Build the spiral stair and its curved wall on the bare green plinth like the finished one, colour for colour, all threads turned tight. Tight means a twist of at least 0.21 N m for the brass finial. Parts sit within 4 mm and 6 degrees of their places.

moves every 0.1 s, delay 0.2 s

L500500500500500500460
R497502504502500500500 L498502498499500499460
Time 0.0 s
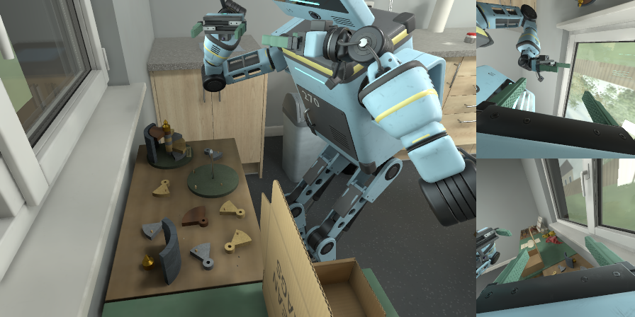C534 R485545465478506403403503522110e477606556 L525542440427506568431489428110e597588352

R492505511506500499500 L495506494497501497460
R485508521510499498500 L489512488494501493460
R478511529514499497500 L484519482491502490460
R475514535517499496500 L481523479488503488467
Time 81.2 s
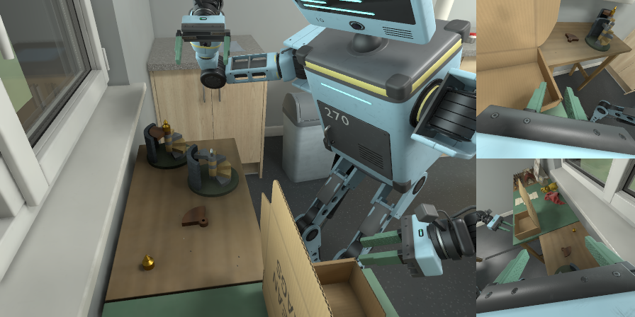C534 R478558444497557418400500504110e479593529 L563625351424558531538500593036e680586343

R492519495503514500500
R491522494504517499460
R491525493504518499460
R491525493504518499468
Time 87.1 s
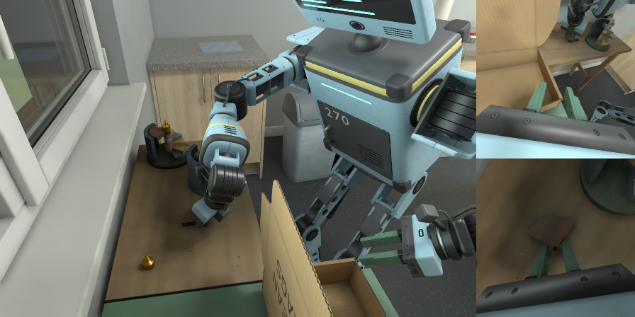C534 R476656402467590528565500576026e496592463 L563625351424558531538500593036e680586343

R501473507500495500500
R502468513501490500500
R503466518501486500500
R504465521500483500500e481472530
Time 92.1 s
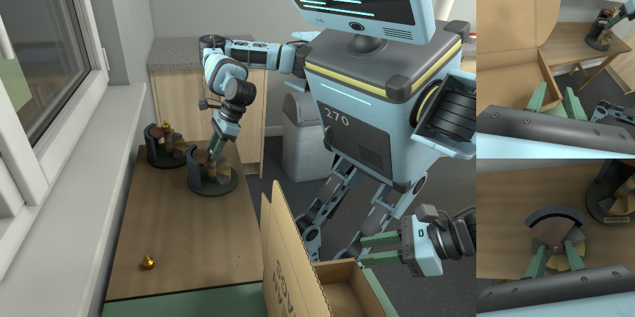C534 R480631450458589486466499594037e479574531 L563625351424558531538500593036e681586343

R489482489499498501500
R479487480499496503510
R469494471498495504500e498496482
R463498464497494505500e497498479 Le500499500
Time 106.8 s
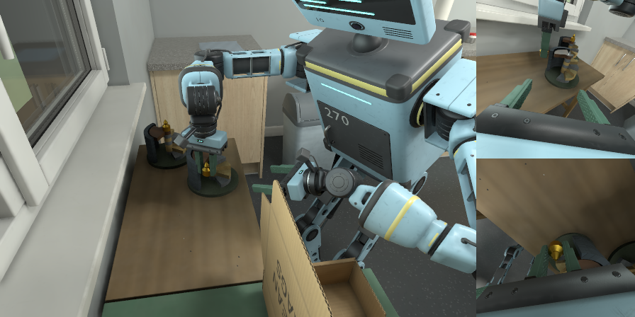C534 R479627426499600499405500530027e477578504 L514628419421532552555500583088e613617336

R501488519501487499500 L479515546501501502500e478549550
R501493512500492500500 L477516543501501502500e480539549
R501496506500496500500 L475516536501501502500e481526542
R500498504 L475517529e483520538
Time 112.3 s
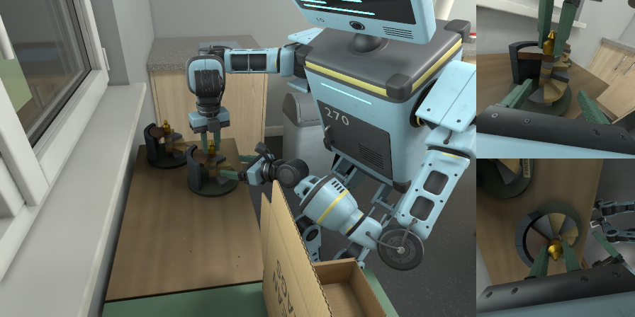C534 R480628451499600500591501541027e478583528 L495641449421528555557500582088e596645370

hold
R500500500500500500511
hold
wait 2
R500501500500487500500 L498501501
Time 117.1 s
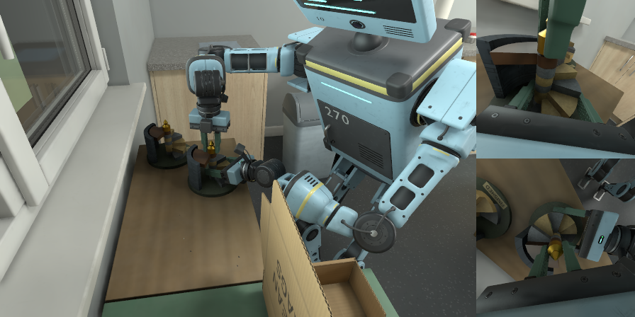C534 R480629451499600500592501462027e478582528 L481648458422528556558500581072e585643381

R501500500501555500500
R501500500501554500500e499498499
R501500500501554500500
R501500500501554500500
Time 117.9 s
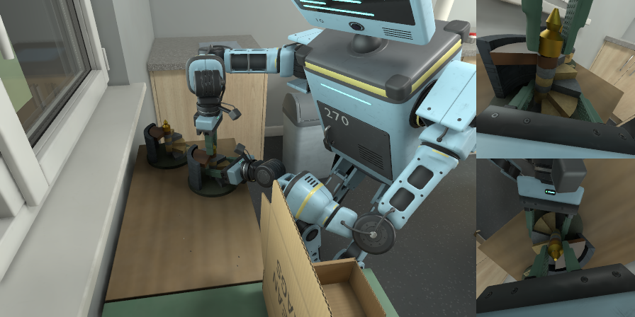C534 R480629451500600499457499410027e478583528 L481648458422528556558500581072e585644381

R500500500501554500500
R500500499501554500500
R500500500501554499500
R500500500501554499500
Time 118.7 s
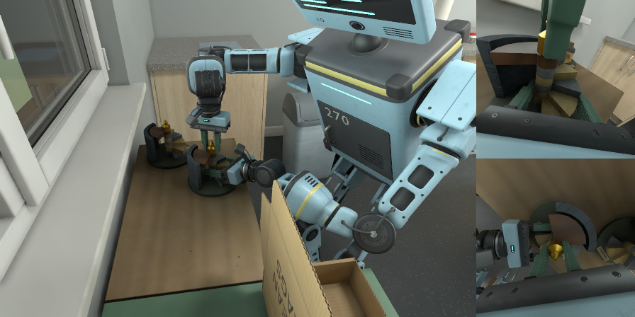C534 R481629451499600500412500548027e478582528 L481648458422528556558500582072e585643381

R500500500501554500500
R500500500501554500500e500499500
R500500500501554500500
R500500500501554500500
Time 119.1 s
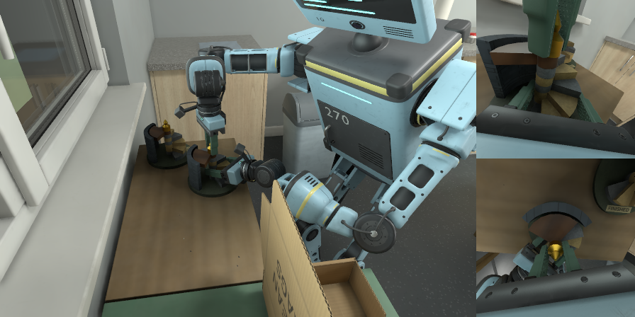C534 R481629451500600500475500597027e478583528 L481648458422528556558500582072e585643381

R500500500501553500500
R500500500501553500500e499498499
R500500500502554500500
R500500500502551500500
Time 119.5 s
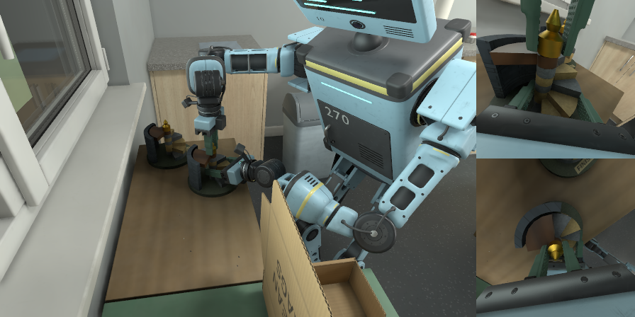C534 R481629451500600499553501585027e478583528 L481648458422528556558500581072e585643381

R500500500501531499500
R500500500500511499500
hold
hold
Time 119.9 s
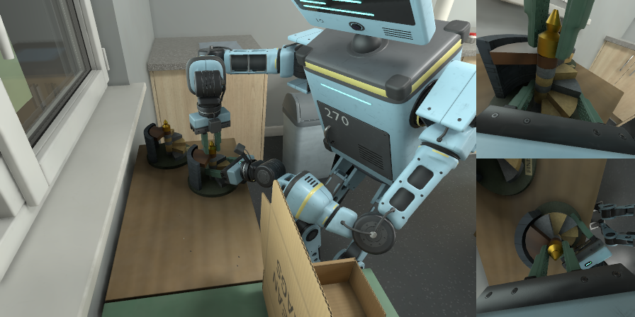C534 R480629451499600500591501541027e478583528 L481648458422528556558500581072e585644381

R500500500500500500511
hold
hold
hold
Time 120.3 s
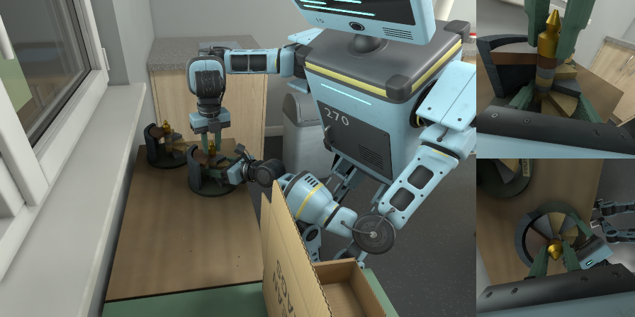C534 R480629451499600499591501541038e478583528 L481648458422528556558500581072e585644381

R500500501500496499500
R500500500500477499500
R500500500500457500500
R500500500500448500500e500497500
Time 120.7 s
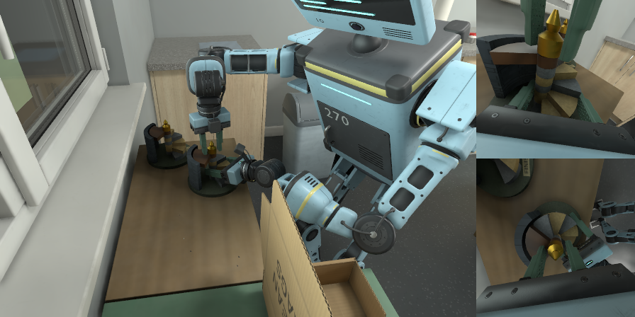C534 R480629451500600500584500554038e478583528 L481648458422528556558500581072e585644381

R500500500499447500500
R500500500499446500500
R500501500499446500500
R500500500499446500500e500498500
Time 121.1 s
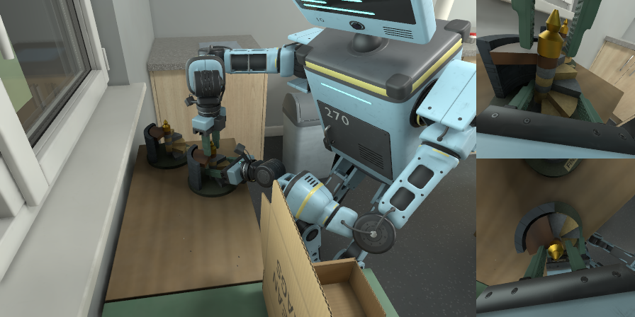C534 R480629451500600500530500595038e478583528 L481648458422528556558500581072e585643381

R500500500500446500500
R500500500500446500500
R500500500499446500500
R500500500499447500500e500498501
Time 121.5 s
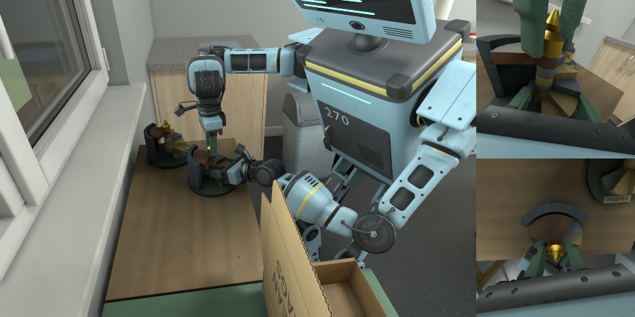C534 R481629451500600500451500587038e478583528 L481648458422528556558500581072e585643381

R500500500499447500500
R500499500499446500500
R500500500500446500500
R500500500500446500500e500498500
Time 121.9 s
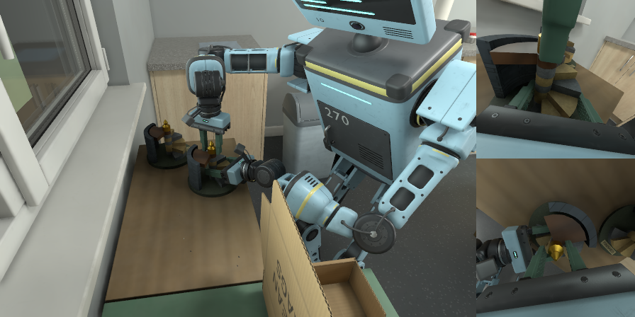C534 R481629451500600500401500515038e478583528 L481648458422528556558500581072e585643381

R500500500499446499500
R500500500499446499500
R500501500500446500500
R500500500500446500500e499497499
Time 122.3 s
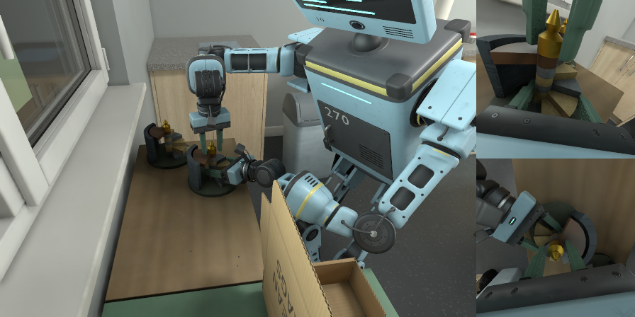C534 R481629451500600500421500438038e478583528 L481648458422528556558500581072e585643381

R500500500499447500500
R500499500499447500500
R500499500499446500500
R500501500500446500500
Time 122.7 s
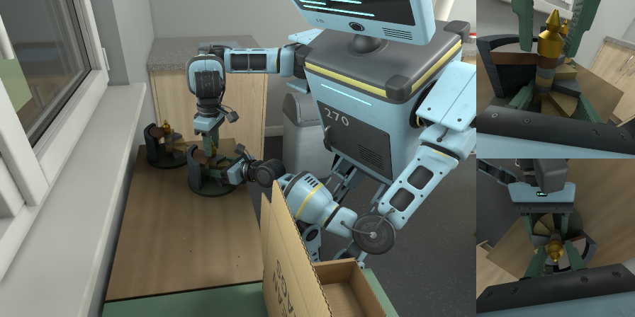C534 R481629451500600500481500402038e478582528 L481648458422528556558500581072e584644381

R500501500500446500500e500497500
R500500500500446500500
R500499500500446499500
R500500500500446499500
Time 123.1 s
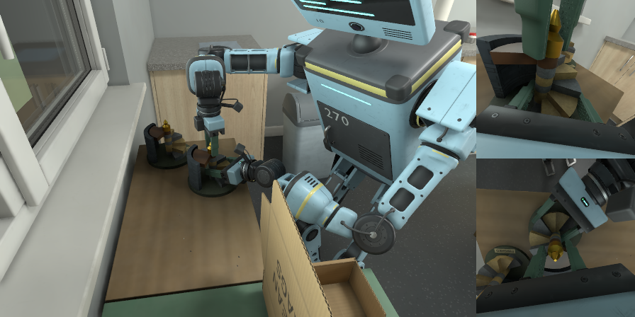C534 R481629451499600500558500419038e478582528 L481648458422528556558500581072e585643381

R500500500499450500500
R500500501499469500500
hold
R500500500500499500500
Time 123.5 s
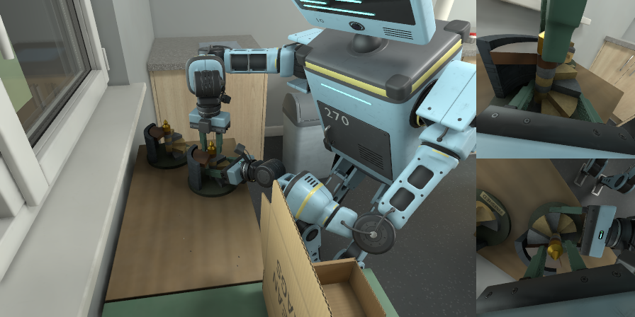C534 R481629451500600500598500480038e478582528 L481648458422528556558500581072e585643381

R500500499500500500462
hold
hold
R500500500
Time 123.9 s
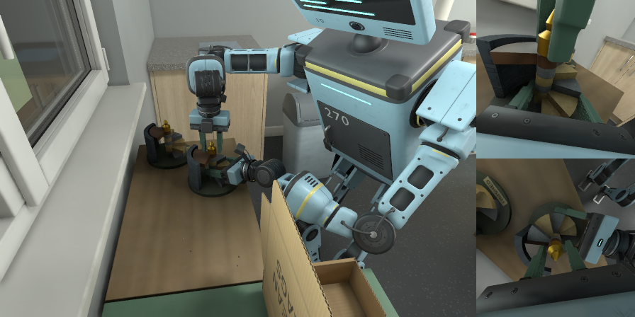C534 R480629451500600500599500484028e478582528 L481648458422528556558500581072e585644381

R500500500500504500500
R500500500500523500500e500496500
R500500500501543500500
R500500500501552500500
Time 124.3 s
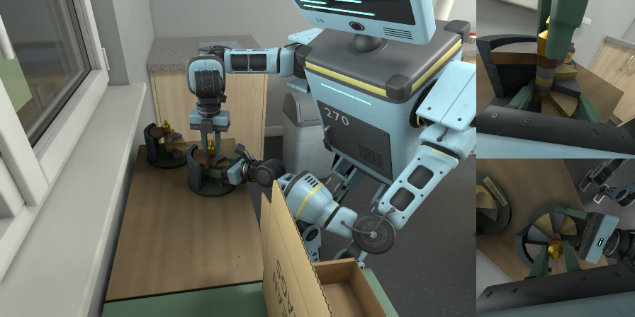C534 R480629451500600500597500477027e478582528 L481648458422528556558500581072e585643381

R500500500501553500500
R500500500501553500500
R500500500501554500500
R500500500501554501500e500498500
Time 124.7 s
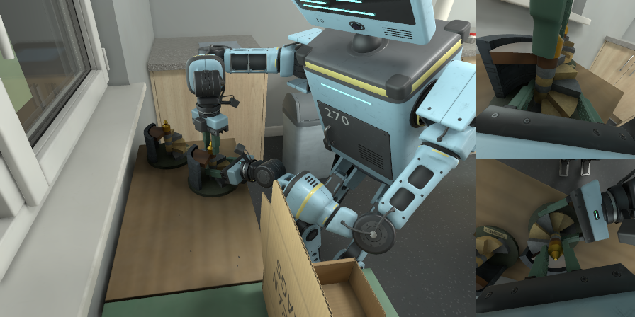C534 R480629451500600500554500416027e478582528 L481648458422528556558500581072e585643381

R500500500501554501500
R500500500501554500500
R500500500501554500500
R500500500501554500500e500498499
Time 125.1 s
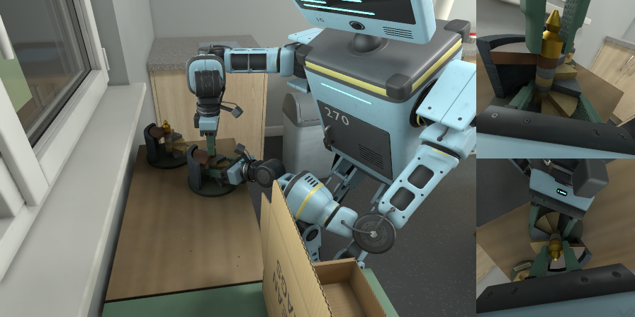C534 R480629451500600499476499403027e478582528 L481648458422528556558500582072e585643381

R500500500501554500500
R500500500501553500500
R500500500501553500500
R500500500501554499500
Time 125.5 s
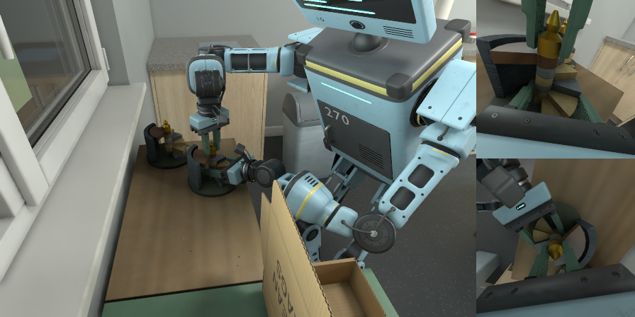C534 R480629451499600499413499451027e478582528 L481648458422528556558500582072e585643381

R500500500501554499500e499498499
R500500500501554500500 Le498500498
R500500500501554500500
R500500500501554500500
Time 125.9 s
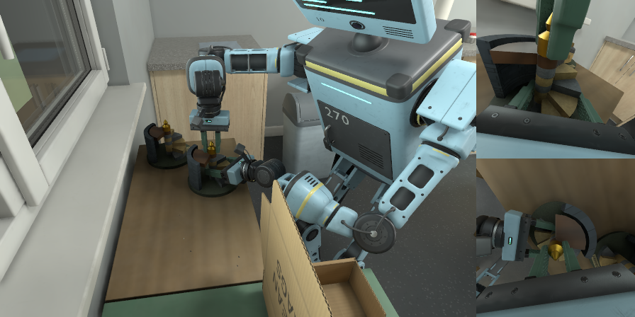C534 R480629451499600500404500529027e478582528 L481648458422527556558500582072e584643380

R500500500501554500500
R500500500501554500500
R500500500501554500500
R500500500501554500500
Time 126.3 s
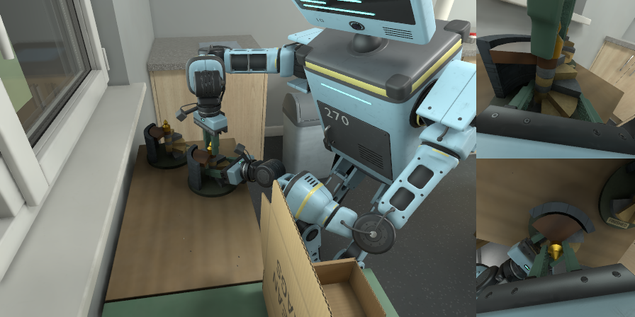C534 R480629451500600500456500590027e478583528 L480648458422528556558500581072e584643380

R500500500501554500500e500498500
R500500500501553500500
R500500500501553500500
R500500500501554500500
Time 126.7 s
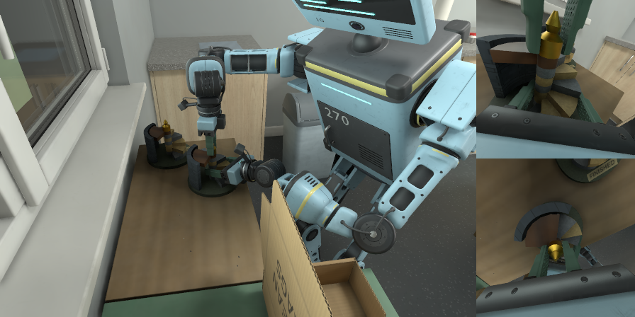C534 R480629451500600499535501594027e478583528 L480648458422528556558500582072e584643380

R500500500502551500500
R500500500501531500500
R500500500501511499500
hold
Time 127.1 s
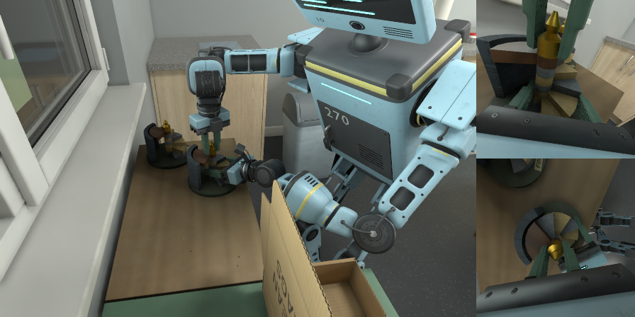C534 R480629451499600500590501543027e478584528 L480648458422528556558500581072e584643380

hold
R500500500500500500511
hold
hold
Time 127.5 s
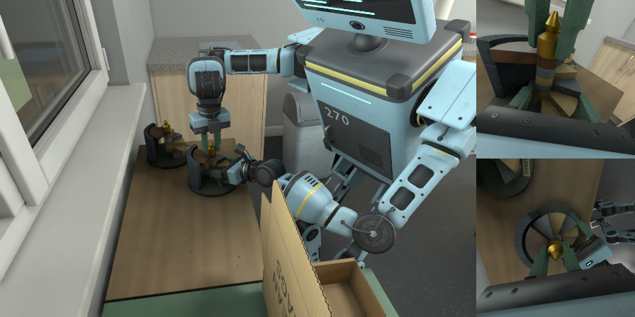C534 R480629451499600500591501542037e478584528 L481648458422528556558500581072e584643380

hold
R501500500500496499500
R501500500500477499500e500497500
R500500500500457500500
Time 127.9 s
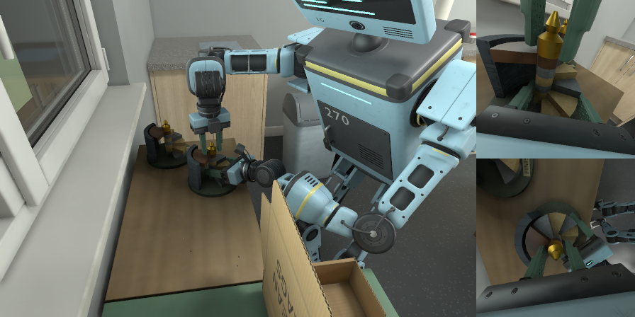C534 R480629451499600500591501542038e478584528 L481648458422528556558500581072e584643380

R499500500499448500500
R500501501499447500500
R500500501499447500500e500497501
R500500500500446500500
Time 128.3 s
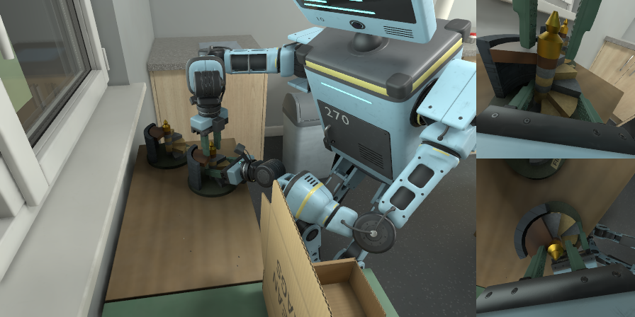C534 R480629451500600500548500588038e478584528 L481648458422528556558500581072e584642380

R500500500500446500500
R500500500499446500500
R500500500499446500500
R500500500499446500500e500497500
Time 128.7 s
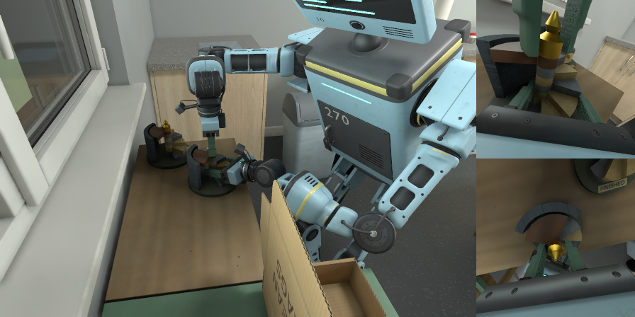C534 R481629451500600500470500595038e478583528 L481648458422528556558500581072e584643380

R500500500500446500500
R500500500499447500500
R500500500499447499500
R500500500500446500500
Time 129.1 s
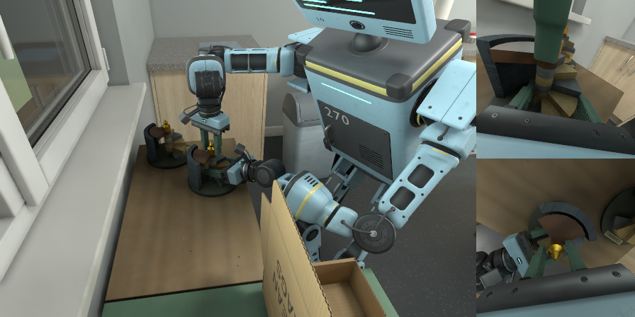C534 R481629451500600500406500534038e478583528 L481648458422528556558500581072e584643380

R500500499500446500500e499497498
R500500500499446500500
R500500500499446500500
R500500500499447500500
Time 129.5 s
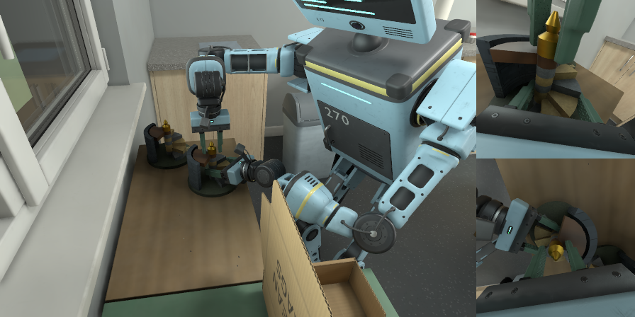C534 R480629451500600500411500455038e478582528 L481648458422528556558500581072e584643380

R500500500500447499500
R500500500500446500500e500497500
R500500500499446500500
R500500500499446500500
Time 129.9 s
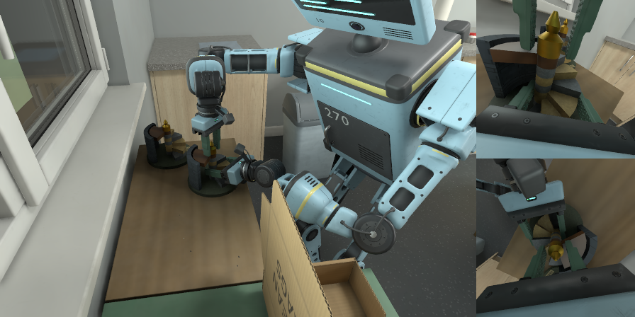C534 R481629451500600500461500408038e478582528 L481648458422528556558500581072e584643380

R500500500500446500500
R500500500500447500500e500498499
R500500500500447500500
R500500500499446500500
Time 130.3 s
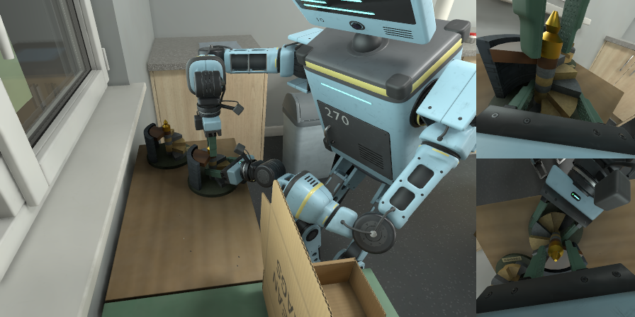C534 R481629451500600500541500409038e478582528 L481648458422528556558500581072e584643380

R500500500499446499500
R500500500500450500500
R500500500500469500500e499497499
R500500500500489500500
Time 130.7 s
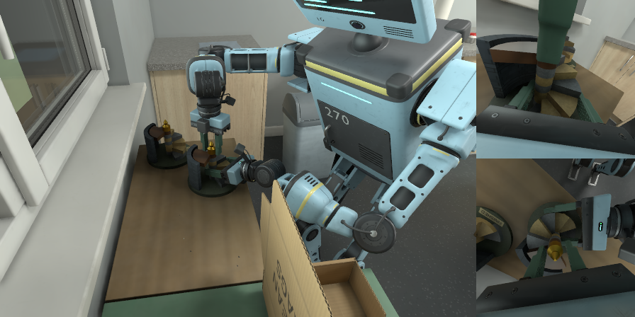C534 R481629451500600500597500474038e478583528 L481648458422528556558500581072e584643380

hold
R500499500500500500462
hold
hold
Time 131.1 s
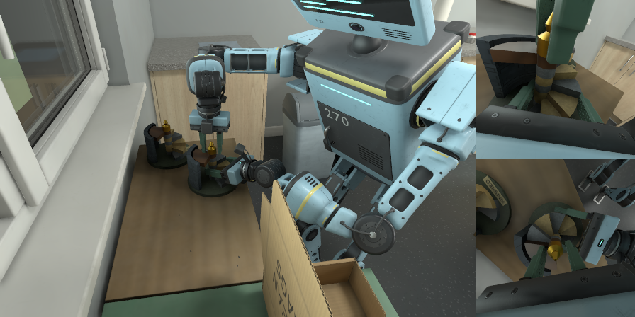C534 R480629451500600500599500484038e478582528 L481648458422528556558500581072e584643380

hold
R500500500500504500500
R500500500500523500500
R500500500500543500500
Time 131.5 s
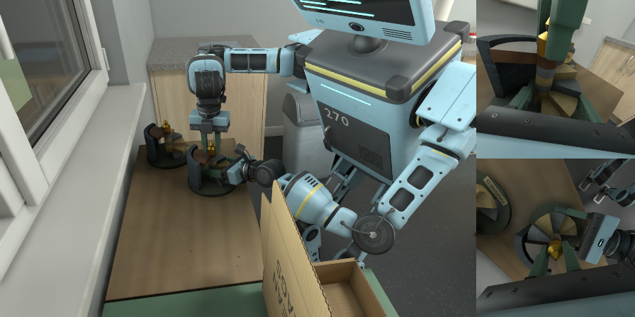C534 R480629451500600500599500483027e478582528 L481648458422528556558500581072e584643380

R500500500501552500500
R500500500501553500500
R500500500501553500500e500498500
R500500500501554500500
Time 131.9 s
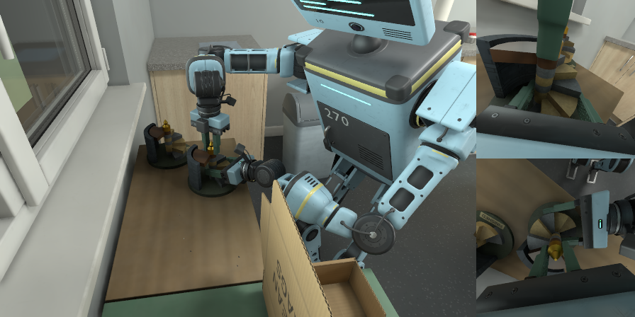C534 R480629451500600500570500428027e478583528 L481648458422528556558500581072e584643380

R500500500501554500500
R500500500501554500500
R500500500501554500500
R500500500501554500500e500498499
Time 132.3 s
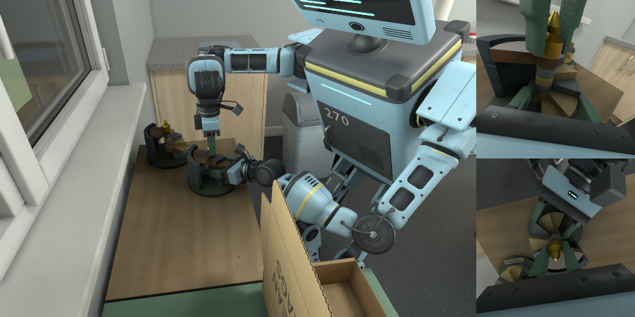C534 R480629451500600499486499401027e478583528 L481648458422528556558500581072e584643380

R500500500501554500500
R500500500502554500500
R500500500502554500500
R500500500501554500500
